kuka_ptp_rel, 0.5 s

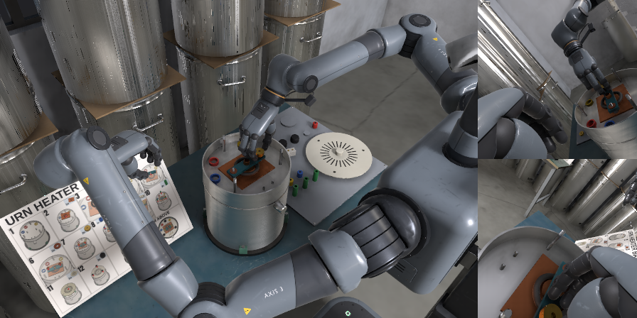R joints 90 52 -78 114 107 -48 -16, 478 70 265, 0 0 -100, -2 100 0, 30, tips 17 23 124, 26 70 125, 6 70 125, -13 40 66. L joints 26 63 17 92 116 -99 -47, 522 367 373, 10 -33 -94, -26 90 -35, 20, tips 17 -29 123, 25 -65 125, 6 -65 124, -14 -66 121. Torso joints 620. Base. Camera -51 624 991, 52 -48 -70, -67 -74 0

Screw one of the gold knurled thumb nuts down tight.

R: PTP_REL {A1 -4.20, A2 -17.17, A3 11.41, A4 -24.65, A5 15.60, A6 -34.38, A7 -51.39}
R: GRIP(22.0)
R: SET_thumb({thumb_x 0.6, thumb_y 6.9, thumb_z -0.8})
R: SET_index({index_x 0.3, index_y -3.2, index_z -0.4})
R: SET_middle({middle_x 0.0, middle_y -3.1, middle_z 0.0})
L: PTP_REL {A1 -0.10, A2 0.04, A3 0.14, A4 0.18, A5 0.07, A6 0.02, A7 0.10}
L: GRIP(20.1)
SET_base({forward 0.1, left 0.0, turn_left -0.05})
